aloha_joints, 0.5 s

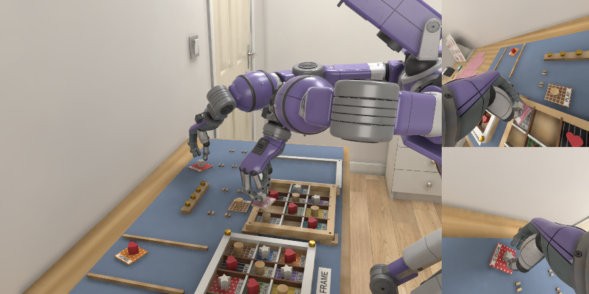R joints 121 -1 -99 44 59 -79 85, 707 -28 54, 0 0 -100, 82 -58 0, 30, tips 15 25 124, 24 69 126, 6 69 125, -10 40 66. L joints 148 57 -118 126 73 -93 115, 453 257 91, -13 -6 -99, -64 -76 13, 7, tips 15 -34 124, 24 -56 125, 6 -56 125, -10 -42 56. Torso joints 369. Base. Camera 289 1052 531, 29 -89 -37, -96 -29 -5
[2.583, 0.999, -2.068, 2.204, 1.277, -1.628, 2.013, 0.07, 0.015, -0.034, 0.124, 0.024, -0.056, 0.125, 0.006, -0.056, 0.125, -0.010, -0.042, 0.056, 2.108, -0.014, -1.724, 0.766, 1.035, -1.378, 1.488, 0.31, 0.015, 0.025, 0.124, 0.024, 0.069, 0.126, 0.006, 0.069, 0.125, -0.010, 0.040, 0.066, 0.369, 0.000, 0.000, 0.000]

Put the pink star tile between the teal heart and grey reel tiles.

[2.546, 1.040, -2.089, 2.328, 1.416, -1.763, 2.451, 0.00, 0.016, -0.045, 0.121, 0.022, -0.051, 0.124, 0.006, -0.051, 0.122, -0.010, -0.043, 0.055, 2.105, -0.017, -1.726, 0.763, 1.033, -1.376, 1.490, 0.31, 0.015, 0.025, 0.124, 0.023, 0.069, 0.126, 0.006, 0.070, 0.125, -0.010, 0.040, 0.066, 0.370, 0.000, 0.000, 0.000]
